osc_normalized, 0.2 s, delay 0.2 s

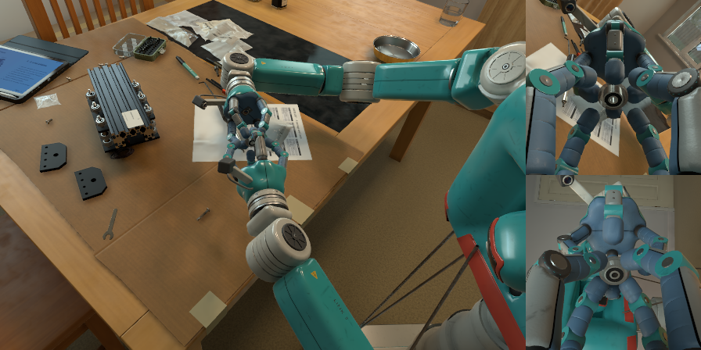R 478 -273 172, -13 99 0, -66 -9 -75, 18, tips 0 -16 123, 17 0 123, 0 16 123, -15 0 123. L 477 -254 172, 14 -99 0, -4 -1 100, 38, tips 0 25 123, 26 0 123, 0 -26 123, -26 0 123. Camera 510 206 602, -8 -67 -74, -100 5 7

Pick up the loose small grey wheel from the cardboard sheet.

[0.000, 0.000, 0.000, 0.000, 0.000, 0.000, 0.94, 0.000, 0.000, 0.000, 0.000, 0.000, 0.000, 0.000, 0.000, 0.000, 0.000, 0.000, 0.000, 0.000, 0.000, 0.000, 0.000, 0.000, 0.000, 0.62, 0.000, -0.022, 0.000, -0.021, 0.000, 0.000, 0.000, 0.021, 0.000, 0.021, 0.000, 0.000]
